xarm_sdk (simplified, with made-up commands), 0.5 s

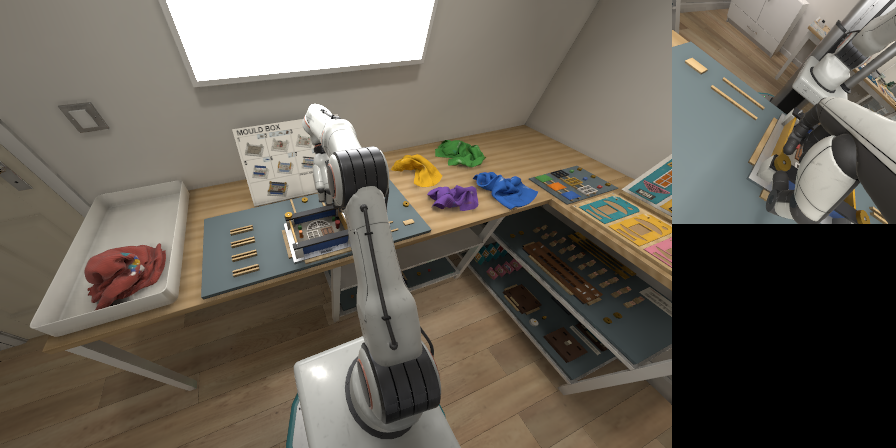R 614 -89 81, 1 1 -100, -100 -2 -1, 17, tips 24 40 155, 24 92 157, 9 64 93, -15 60 81, -32 60 75. Base. Camera 18 129 669, 64 -23 -74, -34 -94 0
arm.set_servo_cartesian([613.5, -88.6, 81.1, -179.6, 0.8, -89.0])
arm.set_gripper_position(104)
arm.move_thumb(23.9, 39.8, 154.7)
arm.move_index(24.3, 92.0, 156.8)
arm.move_middle(9.1, 63.5, 92.9)
arm.move_ring(-14.6, 60.4, 81.3)
arm.move_little(-31.9, 59.6, 74.6)
base.move(0.0, 0.0, 0.0)

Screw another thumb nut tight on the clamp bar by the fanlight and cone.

arm.set_servo_cartesian([610.9, -92.2, 82.6, -180.2, 0.3, -24.2])
arm.set_gripper_position(97)
arm.move_thumb(24.8, 40.5, 155.0)
arm.move_index(23.9, 92.3, 156.7)
arm.move_middle(9.1, 62.0, 104.5)
arm.move_ring(-14.5, 57.3, 93.4)
arm.move_little(-29.8, 56.0, 83.8)
base.move(-0.1, -0.1, 0.0)
